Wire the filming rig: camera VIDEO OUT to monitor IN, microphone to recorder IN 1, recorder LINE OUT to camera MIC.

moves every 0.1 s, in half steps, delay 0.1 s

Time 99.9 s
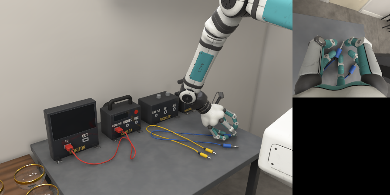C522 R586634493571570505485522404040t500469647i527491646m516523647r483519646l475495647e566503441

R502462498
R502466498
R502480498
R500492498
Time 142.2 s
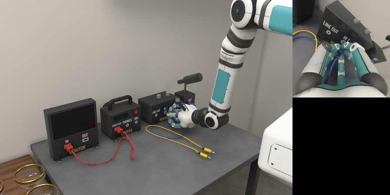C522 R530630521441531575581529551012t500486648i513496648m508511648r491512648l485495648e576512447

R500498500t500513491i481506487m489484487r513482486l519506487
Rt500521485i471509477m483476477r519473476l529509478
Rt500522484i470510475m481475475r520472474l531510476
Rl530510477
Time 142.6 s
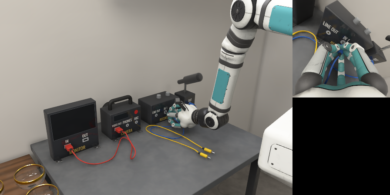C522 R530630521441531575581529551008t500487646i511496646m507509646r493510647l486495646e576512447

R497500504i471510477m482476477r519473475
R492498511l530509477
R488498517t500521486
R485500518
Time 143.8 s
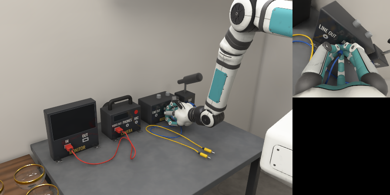C522 R527630525441531575581529551008t500488646i510497645m506509646r492510647l486496646e575514447

R504498497
R505498495
hold
hold
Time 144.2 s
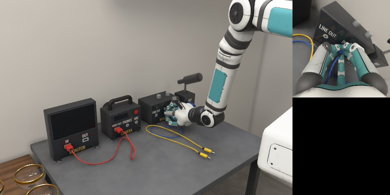C522 R527630525441531575581529551008t500488646i511497646m506509646r492510647l486496646e575514447

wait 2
Rt500511494i484505490m490486490r511485489l516505490
Rt500501500i499500500m500499500r500499500l501500500
Rt500499500i501500500m500501500r500501500l499500500
Rr500500499
Rt500500499i500500499m500500499r500500499l500500499
Rt500500499i500500499m500500499l500500499
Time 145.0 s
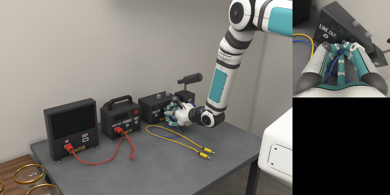C522 R527630525441531575581529551013t500485646i513496647m508511647r491513647l484495647e575514447

Rt500496499i504499499m503504499r497504499l496499499
Rt500490499i510497499m507509499r494508499l491497499
Rt500487500i513496500m508511500r492510499l489496500
Ri512496501m507510501r493509500l490497501
Rt500495501i507498501r496505501l495498501
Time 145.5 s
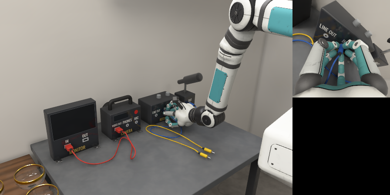C522 R528630525441531575581529551033t500474646i523493646m514519646r485520646l476492646e575514447

hold
hold
hold
R508494489498500498500
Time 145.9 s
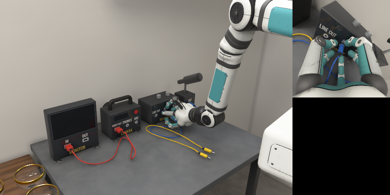C522 R527630525441531575581529551042t500471647i527491646m517523647r483524647l473491647e575514447

R519486476493500495500
R526464469487500490500
R527438465480502483500
R525434467476514483500
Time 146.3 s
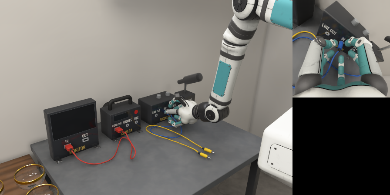C522 R532623519445542572583528548042t500471647i527491646m517524647r483524647l472491647e577500445

R521452466481530489500
R516476468487542494500
R516490472490548497500
R516494474494550499500
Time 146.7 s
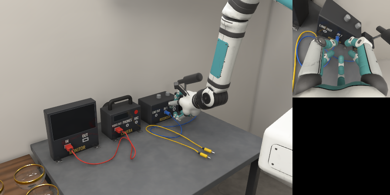C522 R537617513467553578594527521042t500471647i527491646m517524647r483524647l472491647e570486437

R516498474494550499500
R516498474494550497500
R516498474494550497500
R514498474494552499500
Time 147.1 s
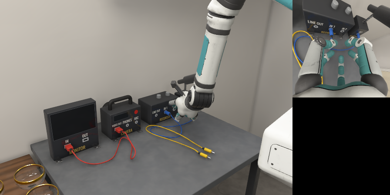C522 R541617508497556583595526485042t500471647i527491646m517524647r483524647l472491647e560484430

R514498474494552499500
R512498473494550501500
R512500471494550501500
R510500471496552501500
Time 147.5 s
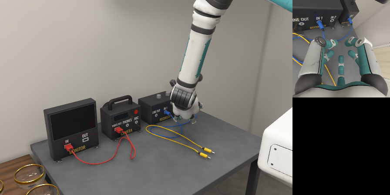C522 R544617502526560576583526451042t500471647i527491646m517524647r483524647l472491647e553484425

R508500471496550503500
R508500471496550503500
R510500473496550503500
R510500473495550505500
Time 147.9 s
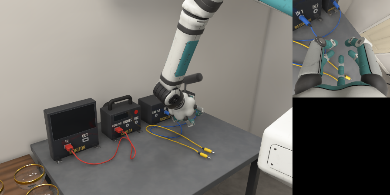C522 R546617496550563560559526424042t500471647i527491646m517524647r483524647l472491647e548487423

R510500473495550505500
R510500473496550503500
R510502473494550503500
R510504473495548505500
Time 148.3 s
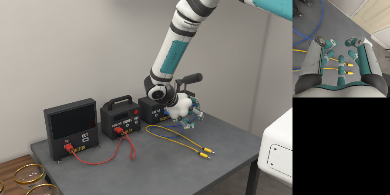C522 R548618489565567536527524407042t500471647i527491646m517524647r483524647l472491647e547492424

R510504473497548506500
R510506473497548506500
R507506475499546506500
R507508475499546506500
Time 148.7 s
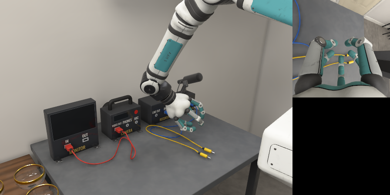C522 R550619483570570511492523403042t500471647i527491646m517524647r483524647l472491647e548496427

R505508474499546506500
R505508474501546506500
R507510475501546506500
R507508477499544506500
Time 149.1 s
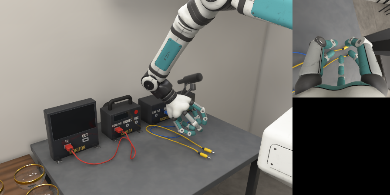C522 R551621477567573488459523412042t500471647i527491646m517524647r483524647l472491647e551499431

R507508477499542506500
R505508478499534504500
R506504485500526502500
R503502490500516502500
